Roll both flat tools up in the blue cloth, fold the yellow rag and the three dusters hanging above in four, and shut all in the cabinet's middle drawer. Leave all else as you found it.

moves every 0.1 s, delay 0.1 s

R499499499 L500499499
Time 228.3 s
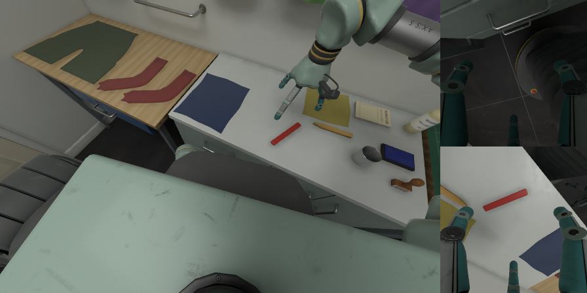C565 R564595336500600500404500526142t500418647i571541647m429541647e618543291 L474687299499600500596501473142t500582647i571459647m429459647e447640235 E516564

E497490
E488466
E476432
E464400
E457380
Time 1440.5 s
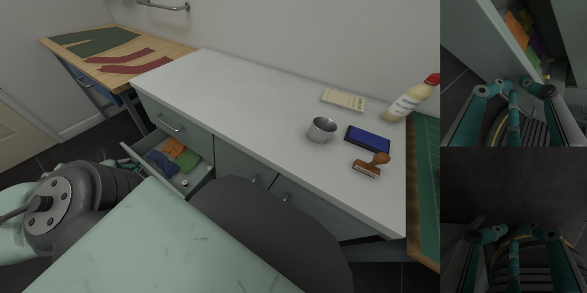C551 R604696197500600500410500457024t500480647i518510646m483510647e617583154 L397659346557564552548423543009t500515650i510494646m489494647e373580258 E534552

L512500515t500484490
L512499515t500498497
L513499516t500508503i501503501
L513499517t500510504i502505502
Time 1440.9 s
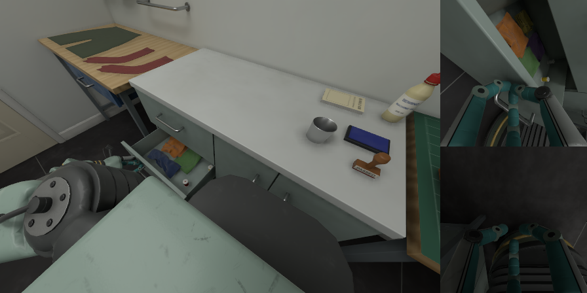C551 R604696197500600500410500457024t500480647i518510646m483510647e617583154 L401659351557564552548423543002t500503642i509492646m489493647e373580263 E534552

L513499517t500514506i503506502
L513498516t500519507i503506501
L513498516500500500500t500521507i500501499
L514498516t500519506i498497499
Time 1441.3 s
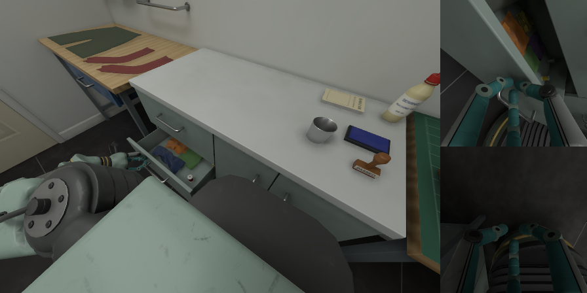C552 R604695192500600500410500457024t500480647i518510646m483510647e617583148 L405658351557564552548423543012t500517648i512499648m489494647e374580263 E534552

L513498516t500511504i498496499
L513499516t500498500
L513498516t500485496e502504514
L513499516t500477491i500499500e504508511
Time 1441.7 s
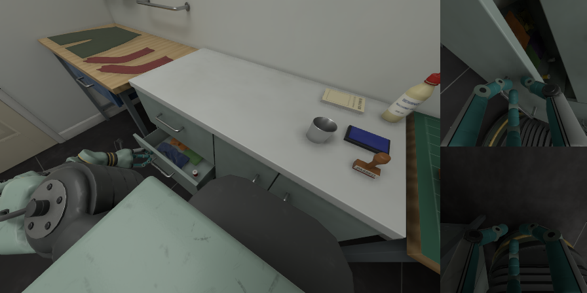C552 R604696192500600500410500457024t500480647i518510646m483510647e617583148 L409658356557564552548423543011t500517649i510495647m489494647e374581268 E534552

L512499515t500477488e505513508
L512500515t500490494e507516506
L511499515499500500500t500505502e508519505
L513499516t500510505i502504500e509520506
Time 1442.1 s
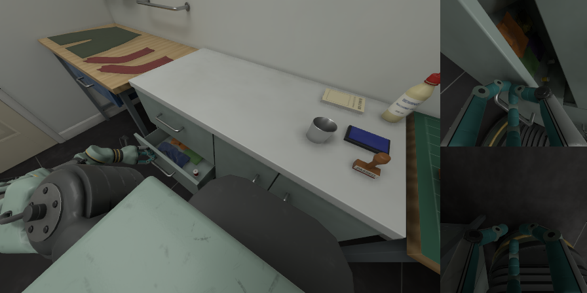C552 R604696192500600500410500457024t500480647i518510646m483510647e617583148 L413658361557564552548423543002t500502642i509492647m489493647e376585270 E534552

L513499516t500509504i502506500m501501500e509519506
L512499515t500515506i502506500e509518506
L512499515t500520507e509517507
L511499514t500522507i499499500e510517506
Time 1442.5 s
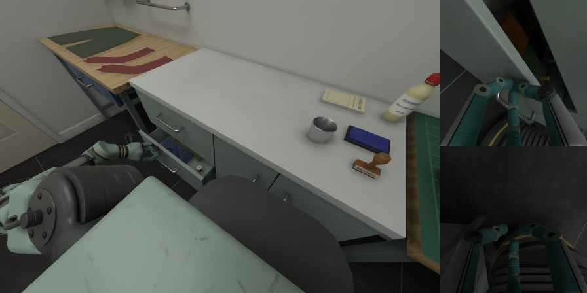C552 R604696192500600500410500457024t500480647i518510646m483510647e617583148 L417659366557565551548424543008t500512646i512498647m490494647e379591272 E534552

L511498514t500519506i498496500e510517507
L510498513t500509503e510516506
L510498511t500495499e509515506
L508499510t500482494e509514505
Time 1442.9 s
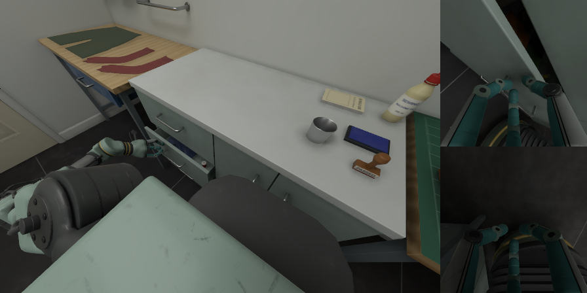C552 R604696191500600500410500457024t500480647i518510646m483510647e617583148 L420658370557564551548423543015t500523650i510495647m490494647e382596274 E534552

L507499508t500477490e508512505
L505500507t500485494e507510504
L505499505t500500501e506508503
L504499504t500507503
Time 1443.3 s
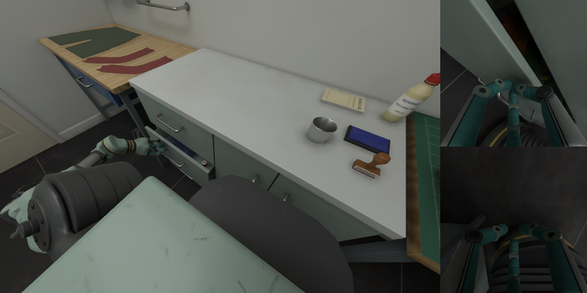C552 R604696191500600500410500457024t500480647i518510646m483510647e617583148 L422658373557564551548423543003t500505644i510494647m490494647e384600275 E534552

hold
L501499501t500506502
Lt500510504
L501498501t500514505
Lt500516506
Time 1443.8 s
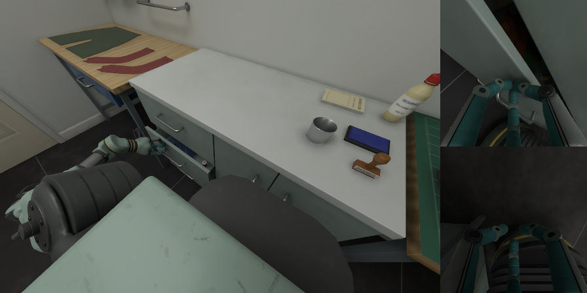C552 R604696192500600500410500457024t500480647i518510646m483510647e617583148 L423659373557565551548424543006t500510645i510494647m490494647e385601276 E534552

Lt500515505
Lt500509504
Lt500500501
Lt500491498
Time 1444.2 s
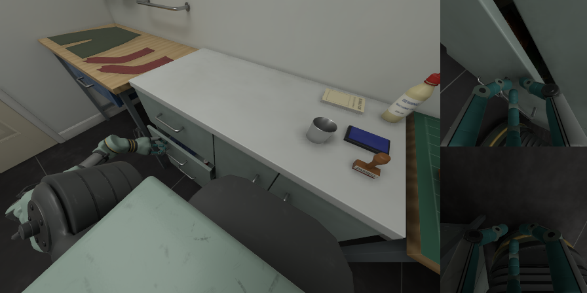C552 R604696192500600500410500457024t500480647i518510646m483510647e617583148 L423659373557565551548424544013t500520650i510494647m490494647e385601276 E534552

Lt500484494
L501499500t500489495
L501499501t500499499
L502499502t500504501e503505501
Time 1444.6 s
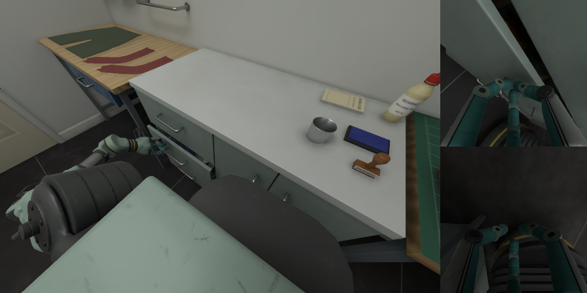C552 R604696191500600500410500457024t500480647i518510646m483510647e617583148 L423658374557564551548423543004t500507645i510494647m490494647e385601276 E534552

L503499504t500504502e505507502
L503499504e506509502
L504499505t500501500e506507503
L504499505e506507504
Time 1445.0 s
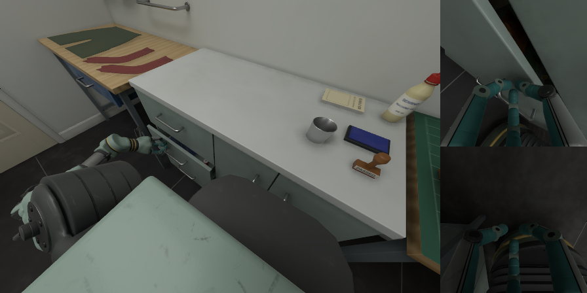C552 R604696192500600500410500457024t500480647i518510646m483510647e617583148 L424658375557564551548423543007t500511647i510494647m490494647e386602276 E534552

L505499506t500502500e506507504
L505499506t500505502e506507505
L505499507t500508504e506507505
L505499506t500511505e506507505
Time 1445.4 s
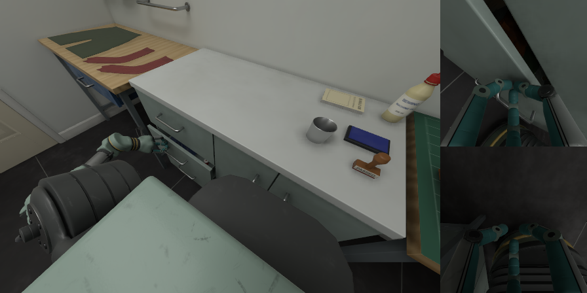C552 R604696192500600500410500457024t500480647i518510646m483510647e617583148 L425658376557564552548423543005t500509645i510494647m490494647e388605278 E534552

L505498506t500512505e507507505
L506498506t500511504e507507505
L506498506t500507502e507507505
L505499506t500496498e506507505
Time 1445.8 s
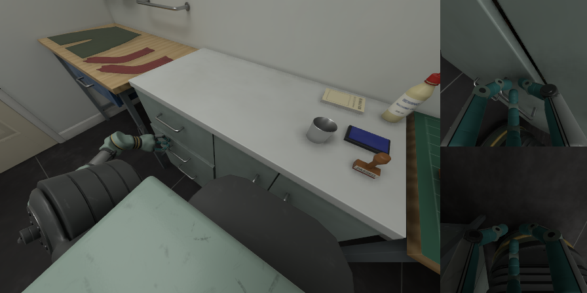C552 R604696191500600500410500457024t500480647i518510646m483510647e617583148 L427658379557564552548423543013t500521650i510494647m490494647e390607280 E534552

L504499505t500492497e506506504
L503498504t500492498e505505504
L502499503t500496499
L502499502t500498499
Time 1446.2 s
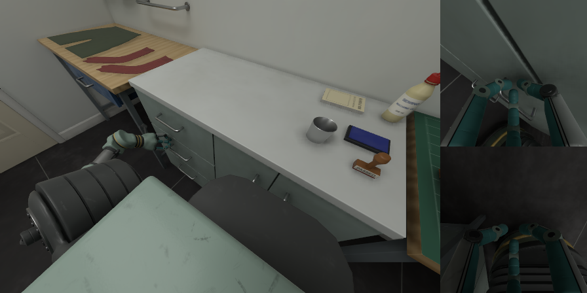C552 R604695191500600500410500457024t500480647i518510646m483510647e617583148 L428658380557564552548424543008t500513648i510494647m490494647e392609281 E534552

hold
hold
hold
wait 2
L499498499
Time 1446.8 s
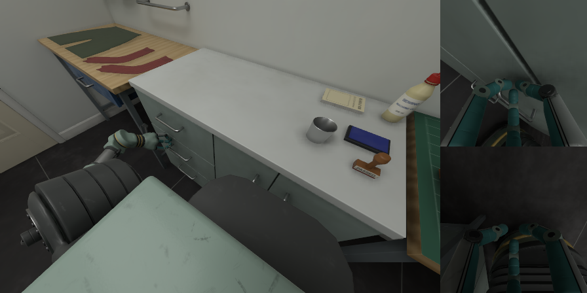C552 R604696191500600500410500457024t500480647i518510646m483510647e617583148 L429658381556564552548424543008t500512647i510494647m490494647e392609281 E534552

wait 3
Rt500495500i504503500m495502500 L498498497t500503497i507496492m493496492
Rt500487500i511507500m488506500 L496497495t500516492i516491490m484491490
Rt500479500i518511500m482510500 L492495490t500521497i527484502m473484502
Rt500476500i522513500m478513500 L489494487t500534504i530483507m470483507
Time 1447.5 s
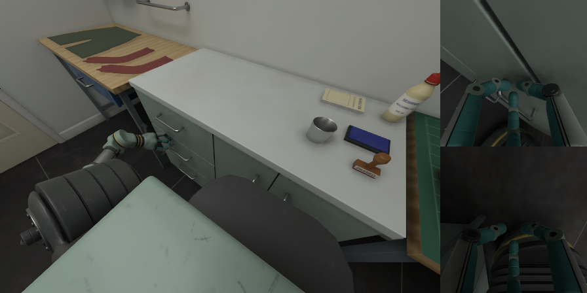C552 R604696191500600500410500457035t500474647i522512646m478512647e617583148 L428658380556564552548424543019t500517643i515491640m485491640e392609280 E534552

Rt500480500i519511500m481511500 L485493483t500528505i522487506m478488506
L483492481
L482491479t500508500e492495479
Ri502501500 L481491478t500502500
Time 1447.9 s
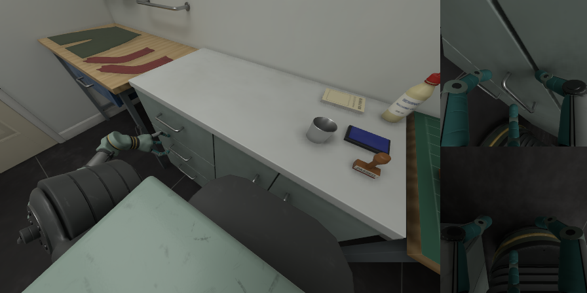C552 R604696191500600500410500457088t500448647i545526647m455526647e617583148 L423656375557564552548424543088t500552646i545474647m455474647e388606274 E534552

L481491479m499499500
L481490479
L481490479500500501500
L481490479499500501500
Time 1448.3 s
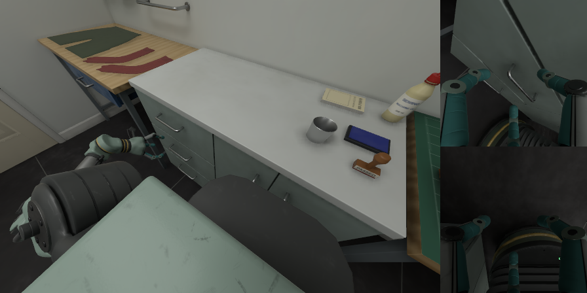C552 R604695192500600500410500457090t500447647i546526647m454527647e617583148 L417653368556564551548424543090t500553646i546474647m454474647e386604267 E534552

L481490479498500502500
L481490480498500502500e492488484
L481490479498500502500e493488483
L481489480498500502500e493488484
